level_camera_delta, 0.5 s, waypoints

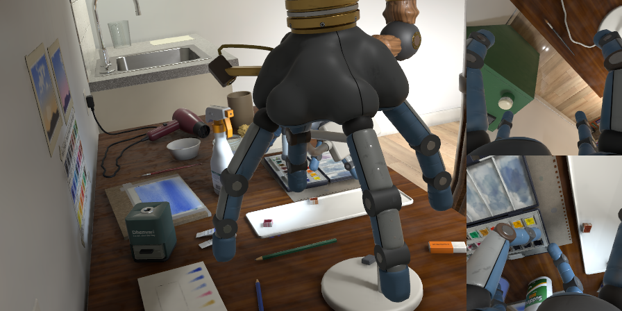R 118 469 1159, -1 100 1, -76 1 -65, 23, tips 0 -21 178, 146 0 157, 0 21 179, -146 0 158. L 69 237 448, 0 100 0, -22 0 97, 195, tips 0 110 179, 110 0 179, 0 -110 179, -110 0 179. Base. Camera 526, -4 34 94, 99 12 0

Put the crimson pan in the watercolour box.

R492503392499463499499t500500500i500500500m500500500r500500501 L500500500 B500500500
